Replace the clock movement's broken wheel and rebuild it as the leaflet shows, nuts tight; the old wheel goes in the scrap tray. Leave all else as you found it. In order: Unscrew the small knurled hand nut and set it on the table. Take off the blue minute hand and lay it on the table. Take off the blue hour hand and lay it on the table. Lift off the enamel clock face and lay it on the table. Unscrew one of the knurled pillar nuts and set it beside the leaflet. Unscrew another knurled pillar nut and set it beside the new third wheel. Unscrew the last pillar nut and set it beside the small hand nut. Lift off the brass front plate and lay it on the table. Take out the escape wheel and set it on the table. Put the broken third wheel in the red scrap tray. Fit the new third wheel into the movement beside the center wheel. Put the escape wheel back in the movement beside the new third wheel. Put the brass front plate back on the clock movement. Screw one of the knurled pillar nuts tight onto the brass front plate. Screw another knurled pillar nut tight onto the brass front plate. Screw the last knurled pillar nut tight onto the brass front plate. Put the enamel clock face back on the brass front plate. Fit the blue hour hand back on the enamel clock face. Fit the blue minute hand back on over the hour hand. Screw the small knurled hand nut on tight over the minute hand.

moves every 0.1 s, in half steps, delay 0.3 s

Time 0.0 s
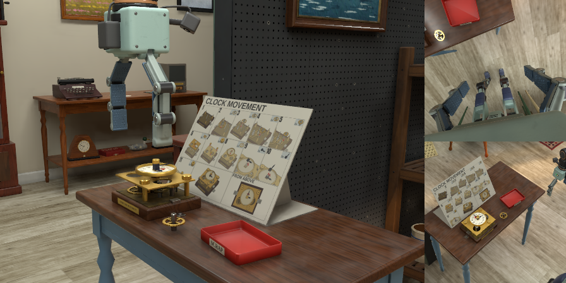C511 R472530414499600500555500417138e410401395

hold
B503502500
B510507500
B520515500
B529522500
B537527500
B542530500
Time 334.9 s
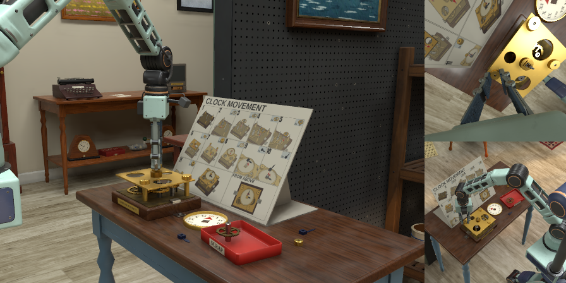C511 R462573556498600499489499401024e434452491

R502502500500610500500
R502502500498610500500e474500514
R502502500498610500500
R500502500500590500500
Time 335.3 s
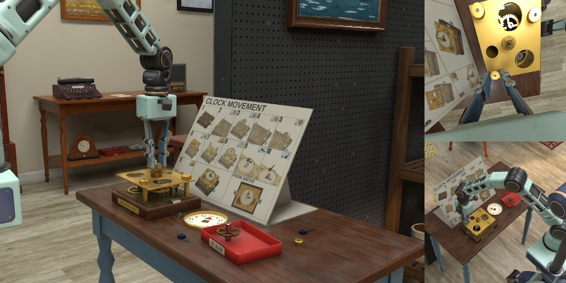C511 R462573556498600501418499442024e427452494

R500502498500548500500
hold
hold
R500502500498500500510
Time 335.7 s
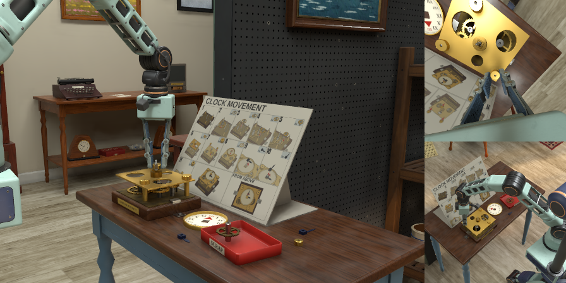C511 R462573556499600502401499511024e421452497

R500502500498500500509
R500500500500498500500
hold
R500500500500496500500
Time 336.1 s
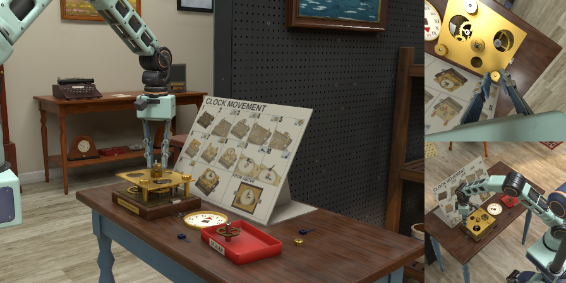C511 R462573556499600501401499514030e420452497

R500500500500462500500
R500500500500418500500
R500500500500396500500
R500500502500390500500
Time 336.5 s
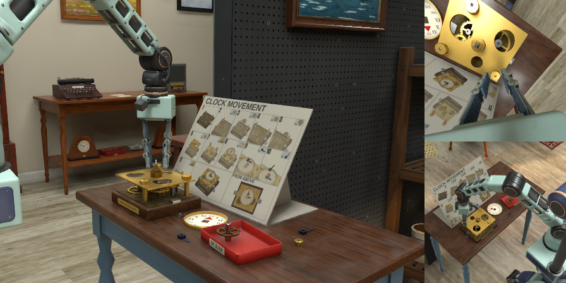C511 R462573556499600501401499512034e421452497

R500500500500392500500
R500500500500390500500
R500500500500388500500
R500500500502390500500e533504480
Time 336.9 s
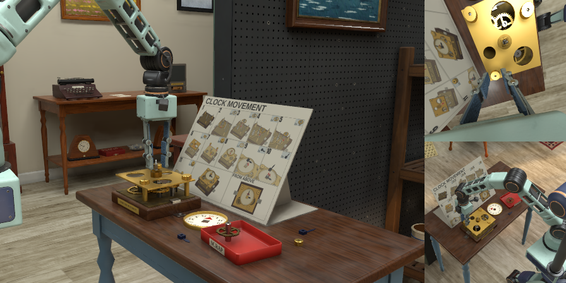C511 R462573556498600500424499436034e426452495

R500500500502390500500
R502498500500390498500
R500500500500388498500
R500502500500392500500
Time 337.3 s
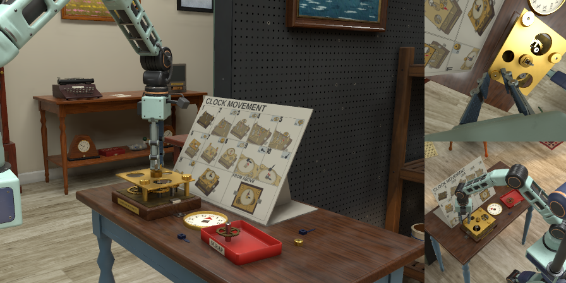C511 R462573556499600499498499400034e433452491

R500500500498390500500
R500500500500390500500
R500500500500390500500e534510482
R500500500500390498500
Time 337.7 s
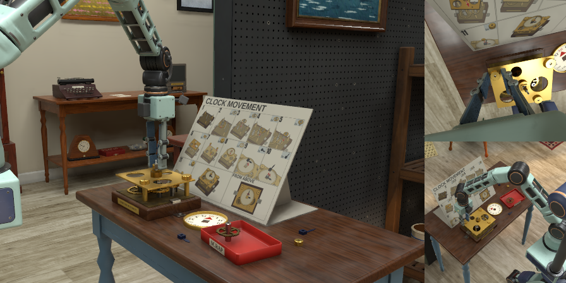C511 R462573556500600499573499432034e439454488

R500500500500390498500
R500500500500390500500
R500500500500390500500
R500502500500392500500
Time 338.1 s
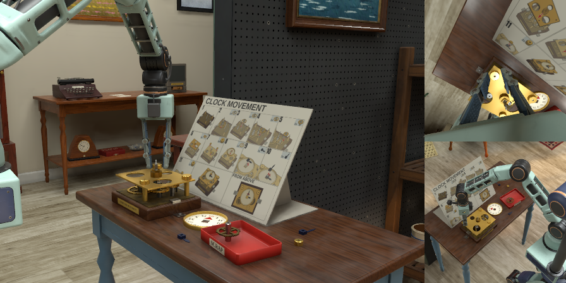C511 R462573556501600499599499510034e445455485

R500500500500390500500
R500500500500390498500e533522480
R500500500500390498500
R500500500500390500500
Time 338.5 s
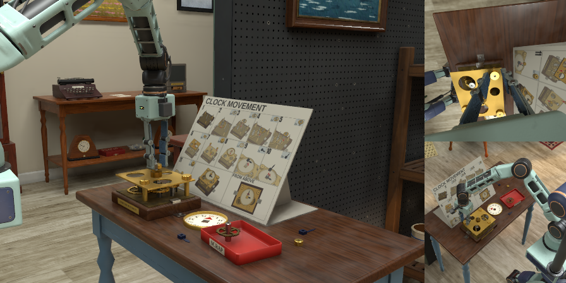C511 R462573556501600500559499581034e451458481

R502500500500390500500
R500502500500392500486
R500500500500430500500
R500500500500472500500
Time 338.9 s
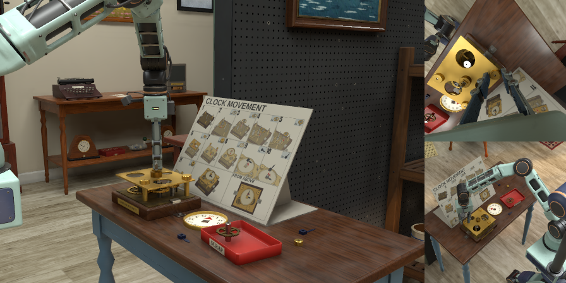C511 R462573556501600501478499597034e458463477

hold
R500500500500504500500
R500500500500540500500
R500500500500584500500
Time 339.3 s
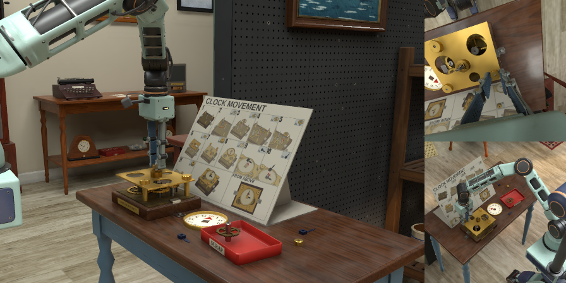C511 R462573556500600501439499579025e462467475

R500500500500606500500e476478512
R500500500500608500500
R500500500500610500500
R500500502500612500500
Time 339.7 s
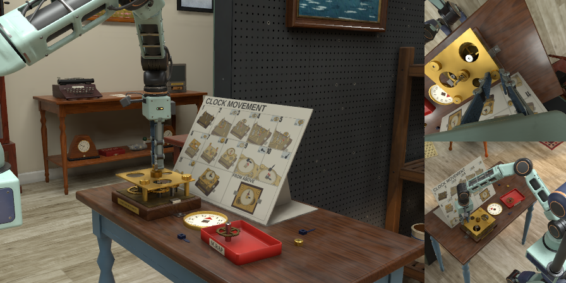C511 R462573556501600501477499597025e459464476

R498500502500608500500
R500500502500610500500
R500500502500610500500e476488516
R501500504500612500500
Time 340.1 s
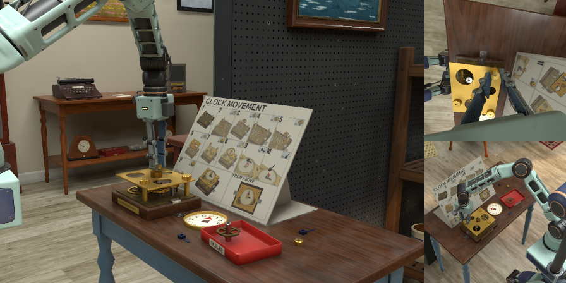C511 R462573556501600500548499588025e453460480

R501500504502610502500
R501500504502612500500
R501500504500610500500
R503500504500608500500
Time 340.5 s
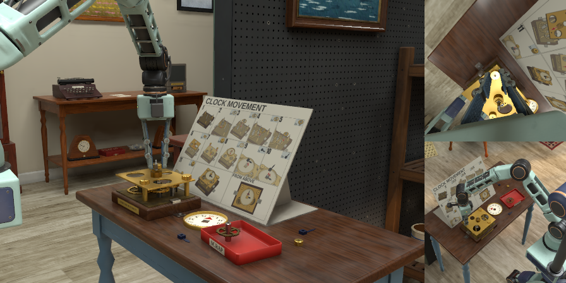C511 R462573556501600498599499512025e447456484

R503500504502612500500
R503500504502612500500
R503500504500610500500
R503500504500610500500
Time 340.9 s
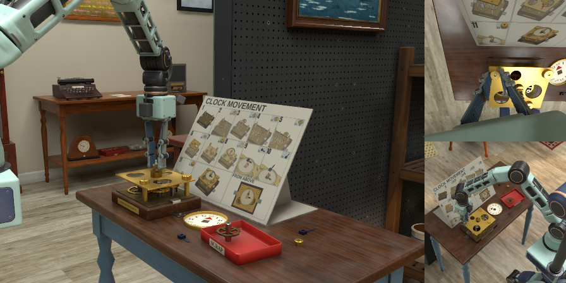C511 R462573556499600498575499434025e441454487

R502500502500612498500e474494512
R502500502500608498500
R502500502500610500500
R502500502500612500500
